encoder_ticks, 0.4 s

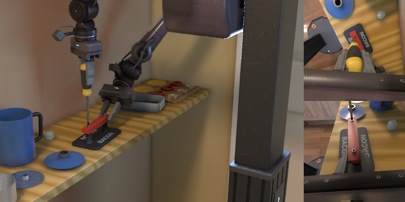R joints 61 37 -118 73 -8 37 -140, 431 -59 902, -9 83 -55, 99 11 0, 25. L joints 101 17 -119 104 -62 5 59, 419 46 1061, -1 0 -100, 90 -43 0, 28. Torso joints 927. Base. Camera -477 1169 1500, 48 -81 -33, -86 -52 1
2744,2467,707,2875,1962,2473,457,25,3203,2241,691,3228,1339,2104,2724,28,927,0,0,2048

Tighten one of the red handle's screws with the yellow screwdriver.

2749,2469,705,2881,1960,2469,454,1,3271,2200,598,3248,1436,2137,2171,0,926,0,0,2048
